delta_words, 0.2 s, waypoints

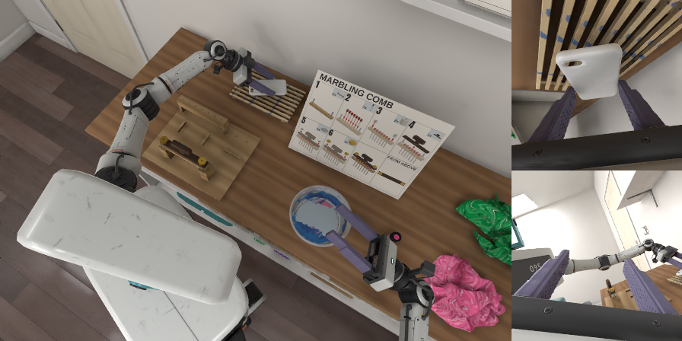R 194 704 166, -74 -30 60, 42 50 76, 88. L 59 928 749, 74 67 1, -1 0 100, 69. Base. Camera 993, 0 92 39, 100 0 0

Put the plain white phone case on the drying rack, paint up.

R right 0 L down 10 tipaway 0 close 3 B500500500
